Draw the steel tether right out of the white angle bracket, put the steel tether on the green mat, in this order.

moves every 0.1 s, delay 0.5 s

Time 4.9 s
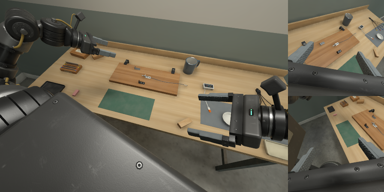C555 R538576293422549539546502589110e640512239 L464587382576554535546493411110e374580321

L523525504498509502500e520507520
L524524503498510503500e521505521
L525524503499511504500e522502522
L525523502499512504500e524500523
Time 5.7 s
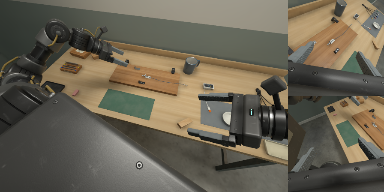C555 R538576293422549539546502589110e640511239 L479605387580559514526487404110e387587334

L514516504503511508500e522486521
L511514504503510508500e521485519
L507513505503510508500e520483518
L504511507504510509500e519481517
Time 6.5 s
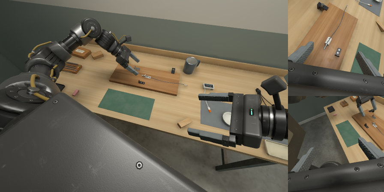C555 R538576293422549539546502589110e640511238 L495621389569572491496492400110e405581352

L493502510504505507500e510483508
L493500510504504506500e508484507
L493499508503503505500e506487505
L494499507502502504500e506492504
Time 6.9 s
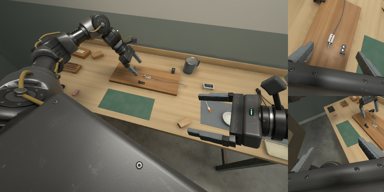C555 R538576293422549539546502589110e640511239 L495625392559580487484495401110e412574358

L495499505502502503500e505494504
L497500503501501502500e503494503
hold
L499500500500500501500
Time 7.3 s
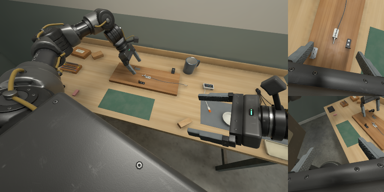C555 R538576293422549539546502589110e640511239 L493626397550586487477499403110e416567361

hold
hold
L506508498500500500460
L511517496500500500460e505502502
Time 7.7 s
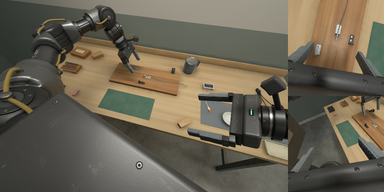C555 R538576293422549539546502589110e640511239 L491626399546588488475500403110e418563363

L515526495500501500460e507501502
L517528495500501500460e510506502
L516527495501501500460e510512501
L514524496501500500460e509511501
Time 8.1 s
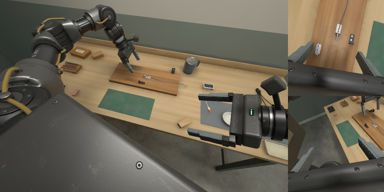C555 R538576293422549539546502589110e640511239 L490626399545588488475500403110e418563363

L510520497500500499463
L509516497
L505510498
hold
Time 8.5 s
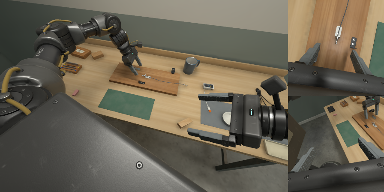C555 R538576293422549539546502589110e640511239 L497636397545588487474500404064e422566364

L500502500500500500480
hold
L501502501
hold
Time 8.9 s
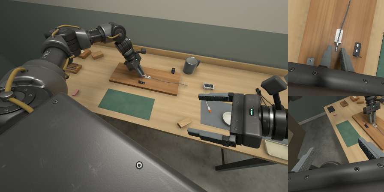C555 R538576293422549539546502589110e640511238 L501644396546588487473500404020e425569364

hold
hold
L491500503501500500500
L481497506502500500500
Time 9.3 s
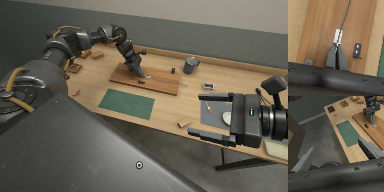C555 R538576293422549539546502589110e640511239 L501644396546588487473500404005e425569365

L467493509504499499500
L459490511506499498500
L451489513507499497500
L446489514508500498500
L448487514508500497500
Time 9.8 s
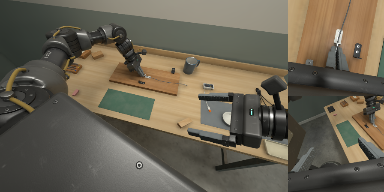C555 R538576293422549539546502589110e640511239 L500644396546588488473500404004e424569364

L448487514508499497500
L448487515508499497500
L449486514508499497500
L449486515508499497500
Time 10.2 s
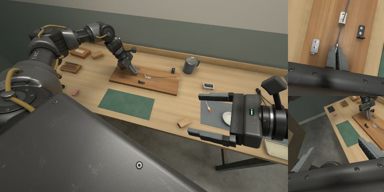C555 R538576293422549539546502589110e640511238 L485641400547588495475508404004e411566359

L451487514508499498500
L459489511505500498500
L466491509502500499500
L471492508
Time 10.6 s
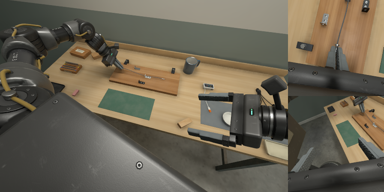C555 R538576293422549539546502589110e640511238 L464636406551586505476520405004e396562351

L473493508
L476494507500500500500
L480495505e501492501
L488497503e501492500
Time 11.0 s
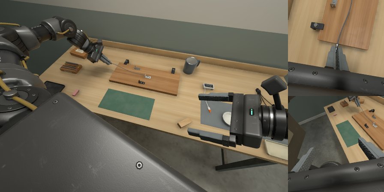C555 R538576293422549539546502589110e641511239 L443630412554583514477531407004e387558344

L495498502
hold
hold
hold
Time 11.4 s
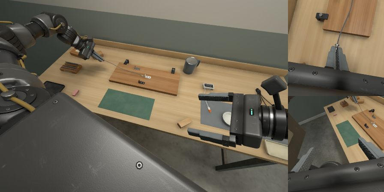C555 R538576293422549539546502589110e640511238 L433627414554583514478531408004e386557344

L503494499
L507487497
L513476496500500499500
L518465494
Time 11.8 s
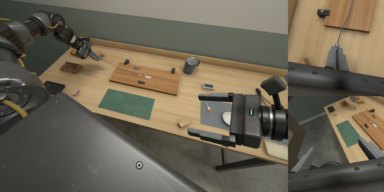C555 R538576293422549539546502589110e640511239 L430627415554583514477531408004e387555344

L523454494500500499500
L525448493500500499500
L524448491499501498500
L523452489
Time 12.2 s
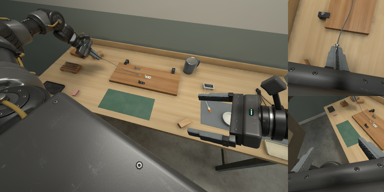C555 R538576293422549539546502589110e640511238 L433622414555583514478531407004e386554343

L520460485499502499500
L517469481498503500500
L514480476498504500500e498492496
L512488473498505501500e495494494
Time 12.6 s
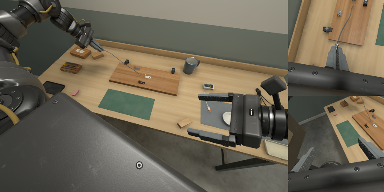C555 R538576293422549539546502589110e640511239 L442603412556582514478531408004e385550343

L511495471498505501500e492497492
L510498471497505501500
L511500471497505500500
L511500472497505500500
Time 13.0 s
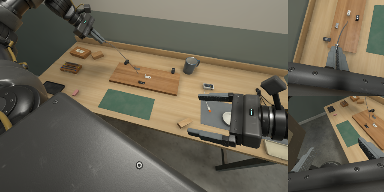C555 R538576293422549539546502589110e640511239 L448590406557582512476530408004e386547343

L511501472498505501500
L510501471498505501500
L511503471497505501500
L511503471497505500500
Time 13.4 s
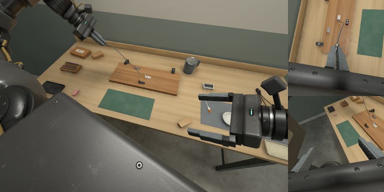C555 R538576293422549539546502589110e640511239 L453588395556583506469527409004e383546341

L511505472498505500500
L510506472498505500500
L511512471497505501500
L511519472497505501500
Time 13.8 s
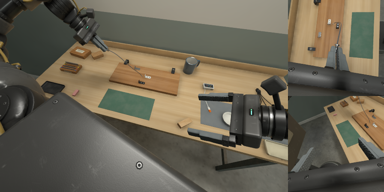C555 R538576293422549539546502589110e640511239 L458589382555584499462523410004e381547338

L508529475498504501500
L504536480498504501500
L495543488498503501500
L487546497498502502500
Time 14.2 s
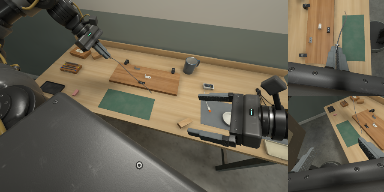C555 R538576293422549539546502589110e640511239 L462592370554584493456520412004e380547336

L480549505498501503500
L476551510497501504500
L476555512496501505500
L478555511496500506500
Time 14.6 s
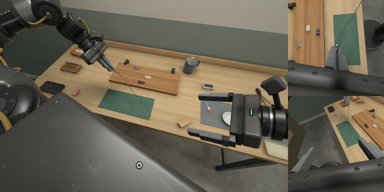C555 R538576293422549539546502589110e640511239 L464604363552585488451517414004e378549335

L482553508497500507500
L487546505497500507500
L491535503498500506500
L495523501499500505500
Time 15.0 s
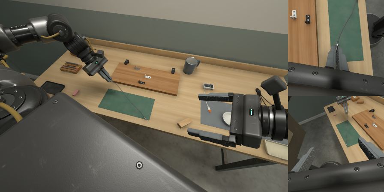C555 R538576293422549539546502589110e640511239 L456624365548586483449511415004e378552335

L498510501
L499503500
hold
hold
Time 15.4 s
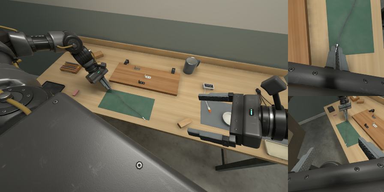C555 R538576293422549539546502589110e640511238 L450645368540589478448502415004e384557341

hold
hold
hold
hold
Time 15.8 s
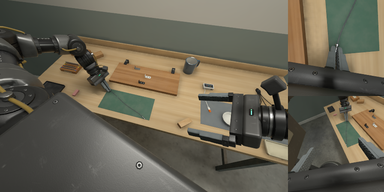C555 R538576293422549539546502589110e640511239 L449648368538590478448500415004e385558342

hold
hold
hold
hold
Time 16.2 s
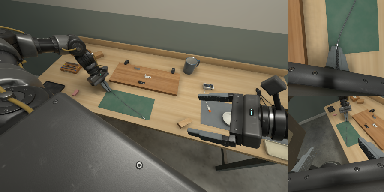C555 R538576293422549539546502589110e640511239 L449648368538590478448500415004e385558342

hold
hold
hold
hold
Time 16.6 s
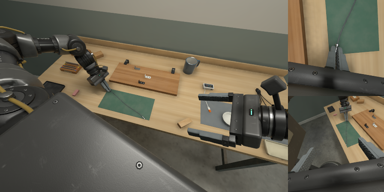C555 R538576293422549539546502589110e640511239 L449648368538590478448500415004e385558342

hold
hold
L499500503
L499500505500500500521
L499500504
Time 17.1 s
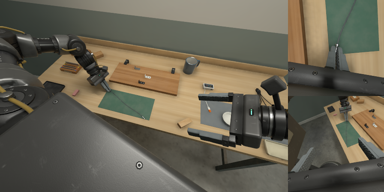C555 R538576293422549539546502589110e640511239 L449648368538590478448500415004e385558342

hold
hold
hold
hold
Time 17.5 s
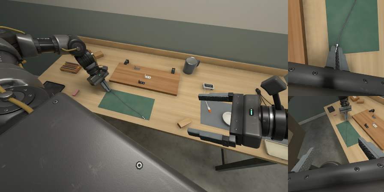C555 R538576293422549539546502589110e640511239 L448648369538590478448500415004e385558343

L500499501500500500505
L496494502
L492486505500500500508
L487476508
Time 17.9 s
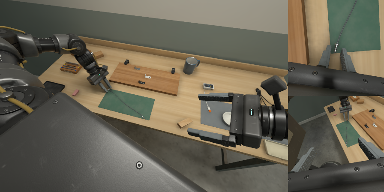C555 R538576293422549539546502589110e640511239 L448648369538590478448500415025e386558343

L483469510500500500508
L480466511
L481467512500500500504
L485474509
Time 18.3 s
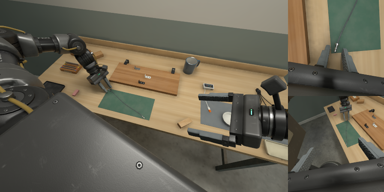C555 R538576293422549539546502589110e640511239 L448647370538590477448500415030e385558343

L490481507
L495490503
hold
L500500500
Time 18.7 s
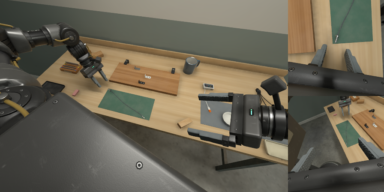C555 R538576293422549539546502589110e640511239 L440634374538590478448501414050e382554339

hold
hold
hold
hold
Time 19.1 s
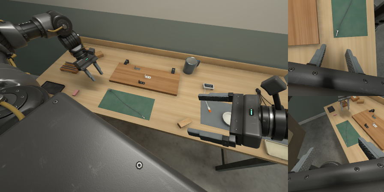C555 R538576293422549539546502589110e640511239 L437628376538590478448501414050e382553339

hold
hold
hold
hold
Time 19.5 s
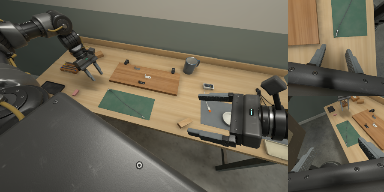C555 R538576293422549539546502589110e640511239 L437628376538590478448501415050e382553339

hold
hold
hold
hold
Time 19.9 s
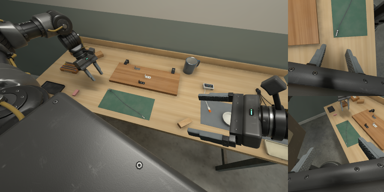C555 R538576293422549539546502589110e640511239 L437628376538590478448501415050e382553339

hold
hold
hold
hold
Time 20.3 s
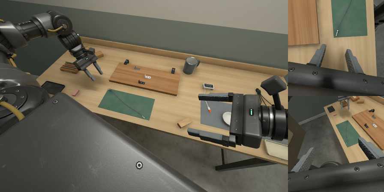C555 R538576293422549539546502589110e640511239 L437628376538590478448501415050e382553339

done
